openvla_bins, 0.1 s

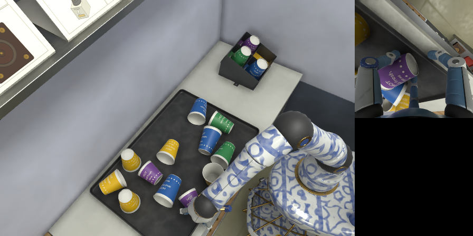R 78 353 1058, -3 39 92, -48 80 -36, 67, tips 0 -41 147, 36 21 146, -36 21 146. Base. Camera 1111, -7 -56 -83

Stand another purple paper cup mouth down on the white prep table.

128 128 128 128 128 128 102 128 131 127 124 126 127 132 126 127 128 128 128
